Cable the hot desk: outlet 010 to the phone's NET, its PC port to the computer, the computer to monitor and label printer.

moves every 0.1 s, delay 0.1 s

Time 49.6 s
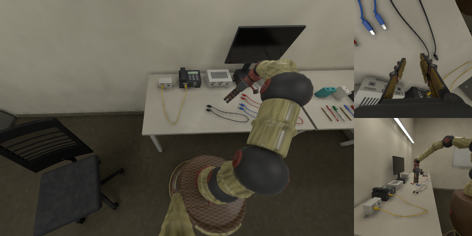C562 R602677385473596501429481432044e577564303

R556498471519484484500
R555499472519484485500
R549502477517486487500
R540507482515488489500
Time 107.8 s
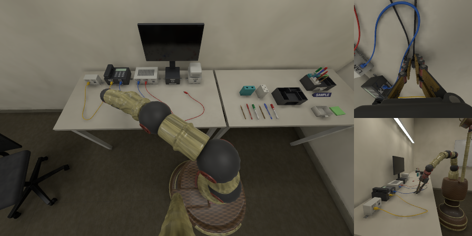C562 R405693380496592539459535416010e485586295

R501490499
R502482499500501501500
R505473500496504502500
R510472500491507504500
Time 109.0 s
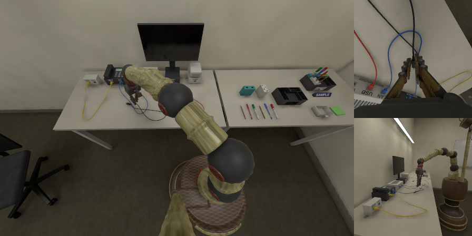C562 R425680383477597502427484433010e503574304

R531502521485516517500
R528502524487515518500
R525502527488516519500
R524502528489516520500
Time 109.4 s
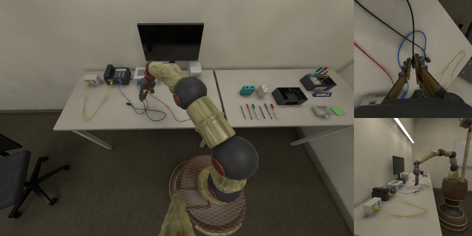C562 R437681391454588490422454457010e514576312

R524502529490516521500
R524502530492515522500
R524502530494515523500
R523503531495516523500
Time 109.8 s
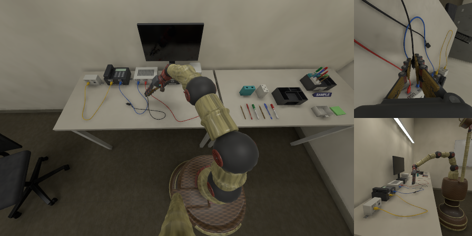C562 R446682403429570491432429482010e525584320

R521505531496516523500
R518507531498515523500
R512511528499514521500
R505511524500512518500
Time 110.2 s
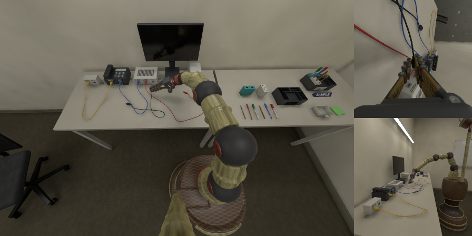C562 R454685416410544505456410498010e533595326

R500508520501507511500
R499504517
R499499510
R500499502500501500500
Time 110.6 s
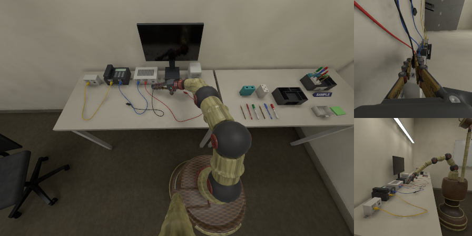C562 R455689425405528515472404502010e535606330

Re499511499
hold
hold
hold
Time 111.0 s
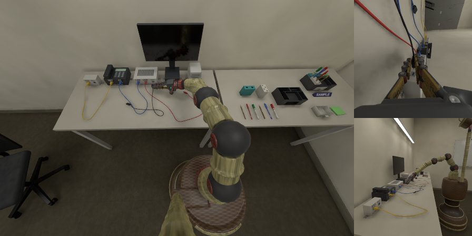C562 R455689426405528516472404502010e535607330

R501499504500500501500
R500501509500500502500
R500503513501500503500
R500503513501500503500
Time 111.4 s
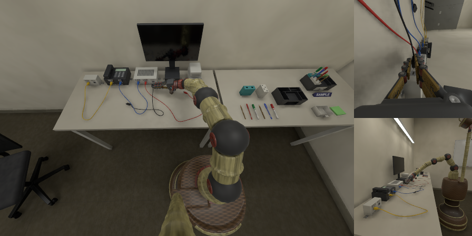C562 R455690428405527516473404502010e535609332

R501500511
R501498508
R500497506
R500498504
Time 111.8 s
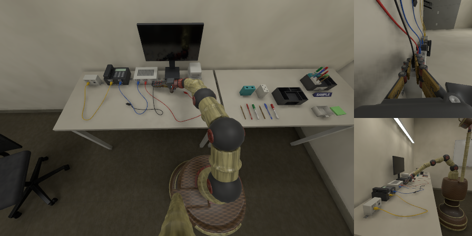C562 R455691433404524516476403502010e535614335

R500498504
R500499504500501500500
hold
hold
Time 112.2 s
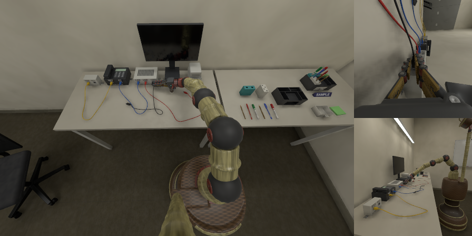C562 R455691434404524515476403501010e534616337

hold
R499499505
R498499508500502500500
R496499511500503500500
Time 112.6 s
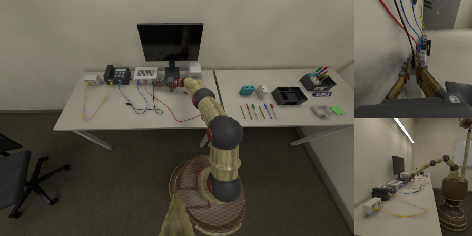C562 R455691436404524516476403501010e534616337

R496498513500504500500
R495498513
R495499512500504499500
Re496507501
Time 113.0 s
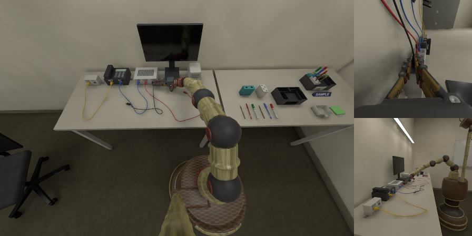C561 R454691438404523516477403502010e533618340

R494499512
hold
hold
R496498508500502499500
R497498505500500499500
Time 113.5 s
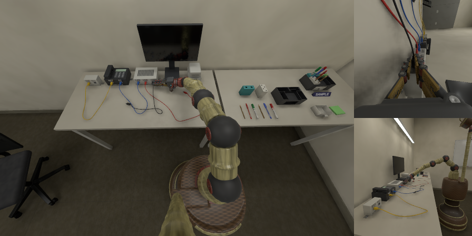C561 R454691439404523516477403502010e533619340

R499498501
R500498499500501499510
R500498498
hold
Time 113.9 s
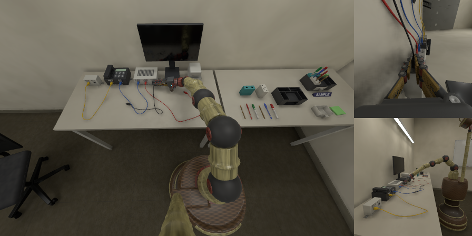C562 R454691437404524515476403501010e534618338

hold
hold
hold
hold
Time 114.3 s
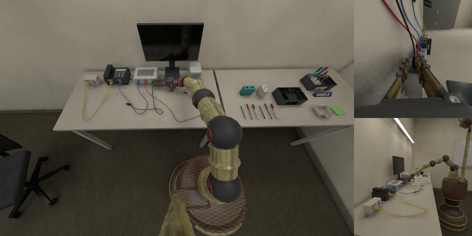C562 R455691436404524516476403502020e535617337

hold
hold
hold
R511490496
R519481493500499499500
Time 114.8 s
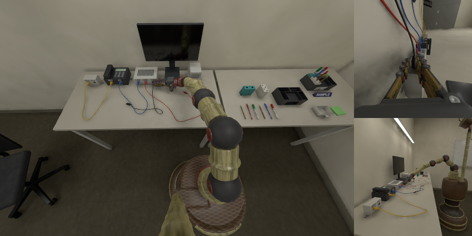C562 R455691436404524516476403502020e535616336

R519468488501493494500
R509464483501487487524
R492468478501482482500
R476478473502480480500
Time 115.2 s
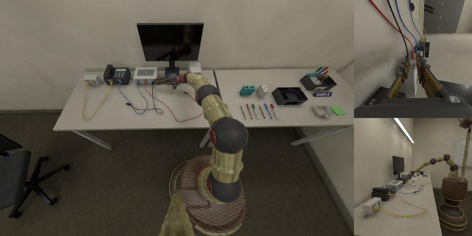C562 R460681432406532509468405499020e537606334

R466489470504480479500
R462495470506480480500
R462497470507480481500
R462498471509480481500
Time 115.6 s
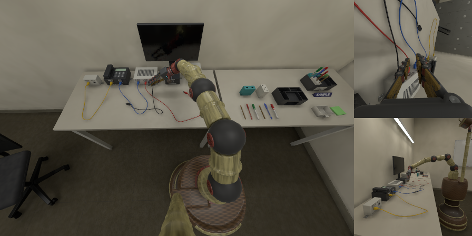C562 R449676421419557487446418482020e528598334

R463498472510480482500
R462499471511480483500
R463499472513480485500
R463499472514480486500
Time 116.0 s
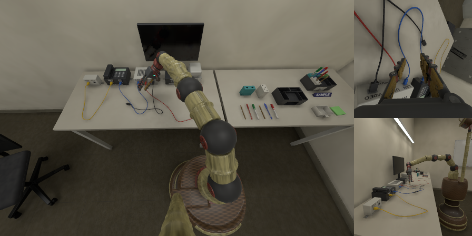C562 R433676410441577476436437456044e513595332

R463497473515480487500
R462497473516480487500
R463498473517480489500
R464500474517481490500
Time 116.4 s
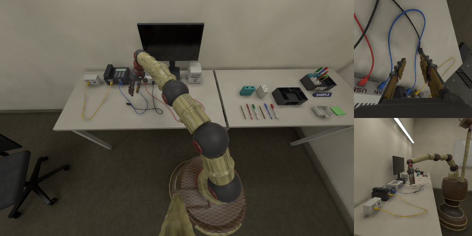C562 R418676400464591480443461428044e499594325

R469504477516483492500
R475508482513485494500
R485512489509490497500
R492512495505495499500
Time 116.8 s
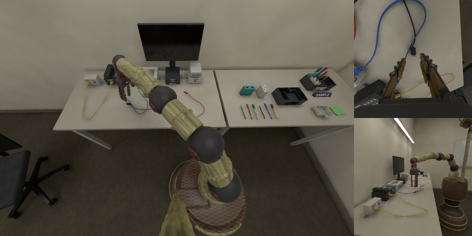C562 R405679392479598494460485410044e488593317

R498507498
R500501498
hold
hold
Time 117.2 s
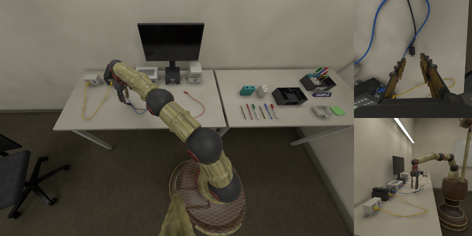C562 R403682390480598497464490407044e487594315

R501498499
R499502500500500500485
R497508500
R494516500500499500500
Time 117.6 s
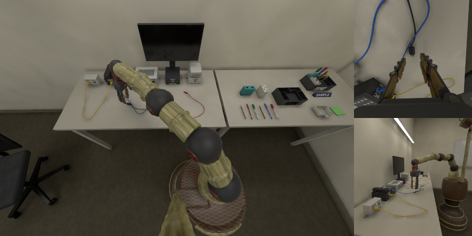C562 R402683391480598497464490407044e486594316

R492521501
R492521501500499501500
R495518499
R498511498
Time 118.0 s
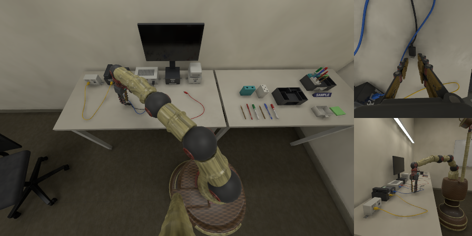C562 R399692391480598496465489407029e484601318

R499506498
R502503498
R506501497
R512499496
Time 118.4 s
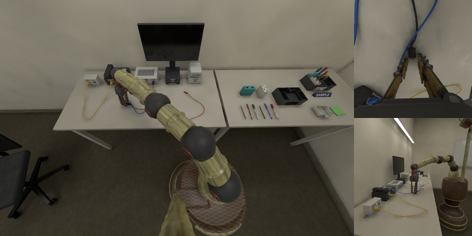C562 R398695391480598496465489407029e483603318

R516499494
R517499493
R516500493
R514500495
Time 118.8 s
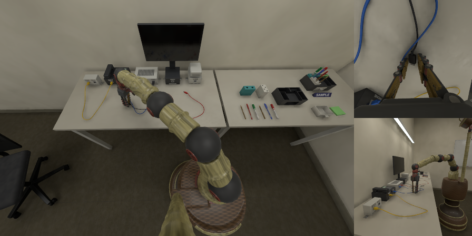C562 R404695389479598497465489407029e486598316

R511500496
R507500497
hold
R502500499500500499500
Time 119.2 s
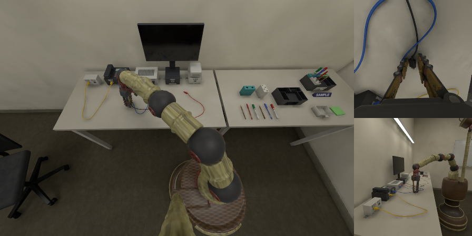C562 R407695388479598497465490407029e488595315

R502500499500500499471
hold
hold
hold
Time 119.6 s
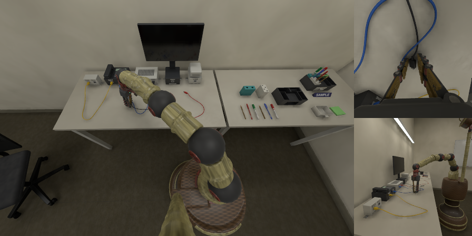C562 R407695388480598497465490407027e488595315

hold
R501499498
hold
hold
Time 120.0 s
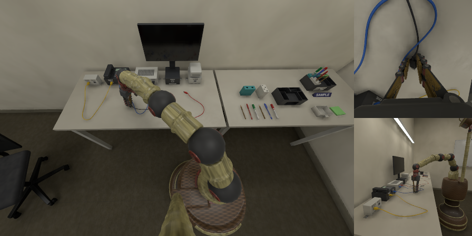C562 R407696388480598497465490407022e488595315

hold
hold
R502493496
R503487491
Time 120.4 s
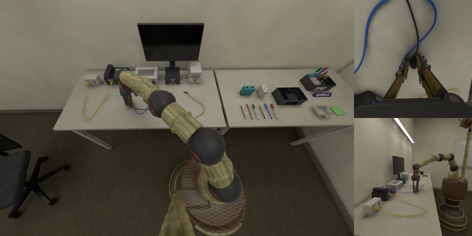C562 R407696388480598497465490407021e488595315

R505479482
R509477472
R513481460
R516488450
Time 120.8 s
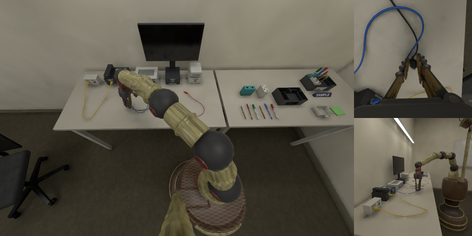C562 R409689380480598497465490407021e491588310

R518495445
R519497445
R521496447
R524493453
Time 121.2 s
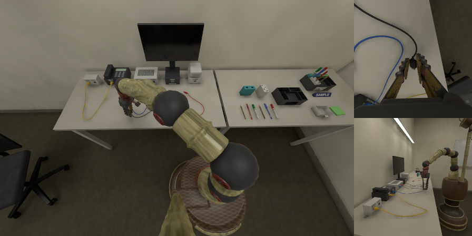C562 R416687359480598498465491407021e498574296

R530484477502506498500
R537476505506512497500
R538472527509516495500
R537473536509518494500
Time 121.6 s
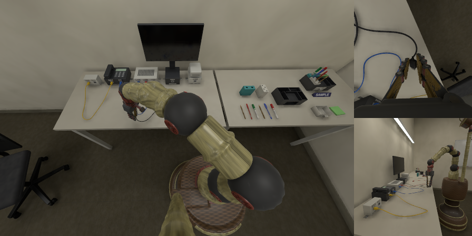C562 R429681353482598505456496410021e508565286

R534473541510518493500
R535474543510518492500
R535477544510518492500
R536483545509519492500
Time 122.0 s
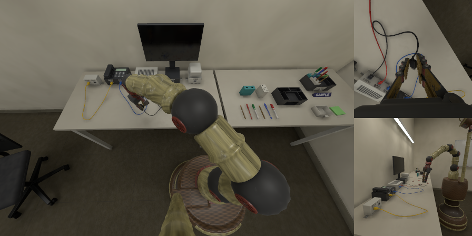C562 R442671369494598520436512424021e512560285

R535489547509519491500
R535494548508518490500
R535498549508518490500
R536501548507518490500
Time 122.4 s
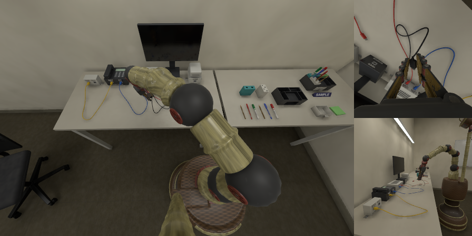C562 R456668387512595529422527444021e511562291

R539506544507518489500
R541512539506518489500
R544519534506518489500
R544522531505518489500
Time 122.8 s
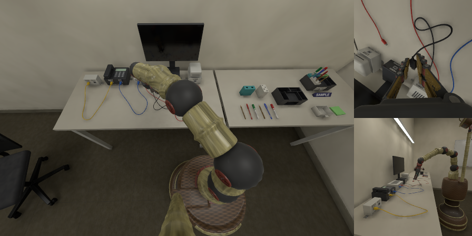C562 R471672404533589531416542467021e507570302

R543526530504518488500
R538528531503518488500
R526527531502516489500
R514523529502513491500
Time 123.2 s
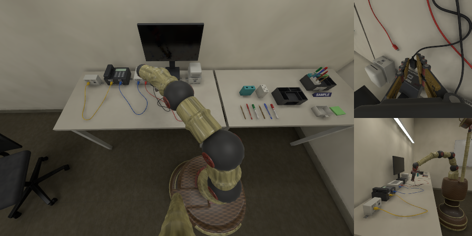C562 R487683416553582524418556490021e504583315

R506514525502507495500
R503507518
R501499510501500500500
hold
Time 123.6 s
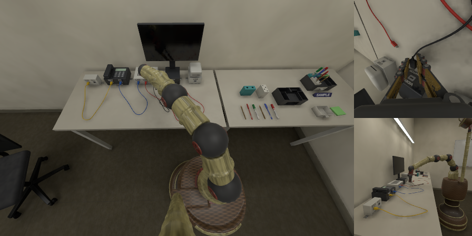C562 R489689424560578519421561498021e500598325

hold
R501499499
hold
R502498503
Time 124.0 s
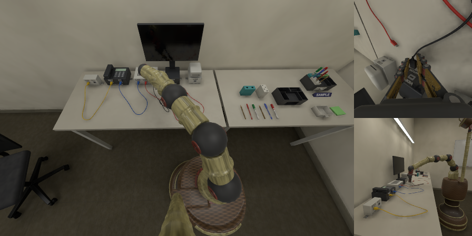C562 R489689425560578520421562498021e499599326

R504497510500500499500
R505497516500501499500
R506498520500501499500
R505497518
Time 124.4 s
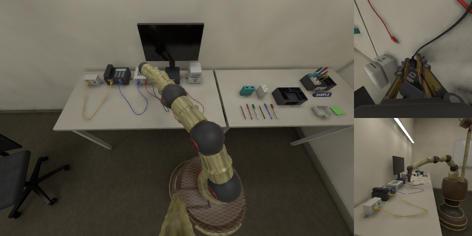C562 R490689430561577519422562498021e499602329

R503497512500500499500
R501497507
R501498505
R501498504
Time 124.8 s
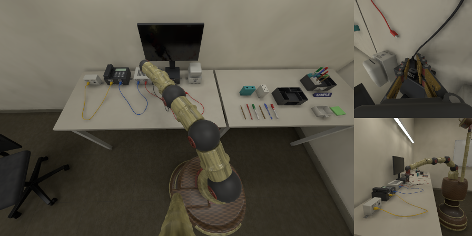C562 R491689435562576518422563498021e499608333

R501498503
R501498503
hold
hold
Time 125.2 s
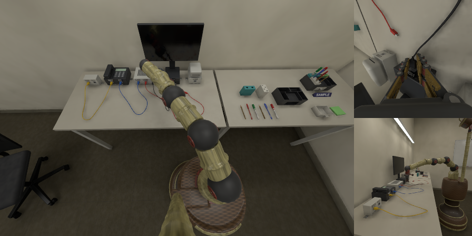C562 R490689437562576518423563498021e498610335

hold
R501498504
R501498507
R501499510
R501499512
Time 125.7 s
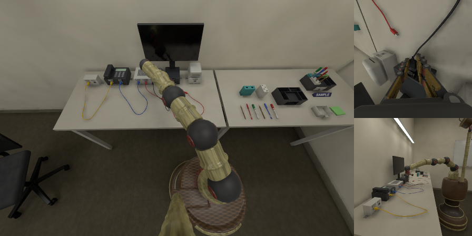C562 R490689438562576517423563498021e498611336

R501500512
R501500511
R501499511
R501498511
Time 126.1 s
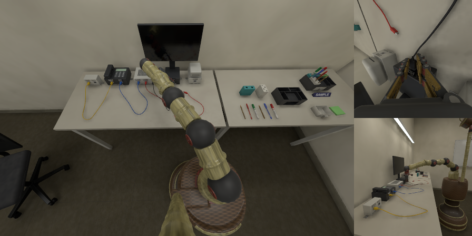C561 R490689440563576516423564498021e497616340

hold
hold
R501498508
R501498505
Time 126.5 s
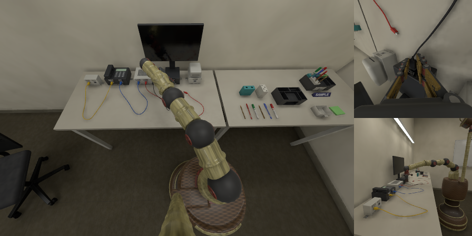C561 R490689440563576515423564498021e497617341

R501498502
R501499499503498501510
hold
R501499499502498501500
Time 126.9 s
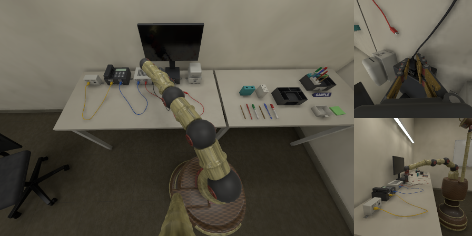C562 R490689439563576516423564499021e498613338

hold
hold
R501498499
hold
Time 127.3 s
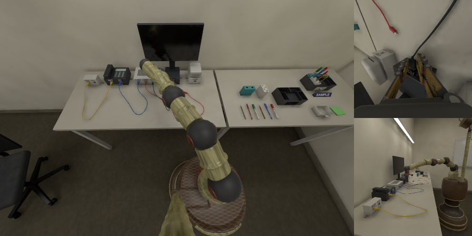C562 R490689438562576518423563499029e498612336

hold
hold
hold
hold
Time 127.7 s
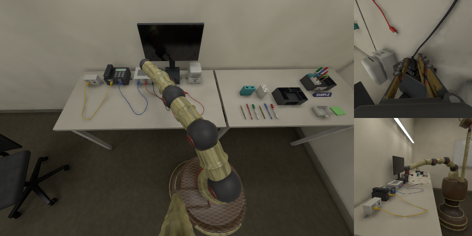C562 R491689438562576519422563498031e498611335

R495487496500500500513
R491475494500499501500
R490466491500494503500
R495466489500488505500
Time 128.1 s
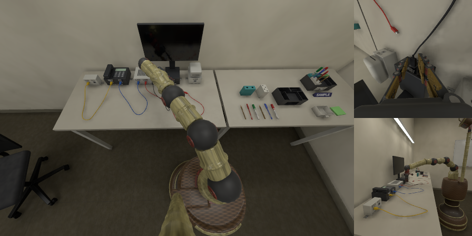C562 R488685437561577519422563498031e498608334

R501468488500484506500
R511475485500483507500
R520483482499482507500
R527489479498480508500
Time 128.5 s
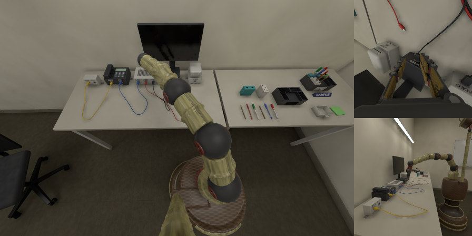C562 R488673433551581530420557483044e504588324

R534496477497478508500
R539502474496476509500
R542505473495475509500
R542504474494474509500
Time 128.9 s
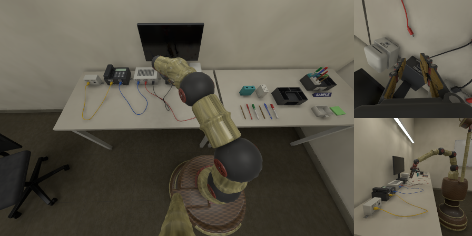C562 R500672425531586540423547456044e520569309

R541504475493475508500
R539505477493476507500
R534508481494478505500
R528513486495482504500
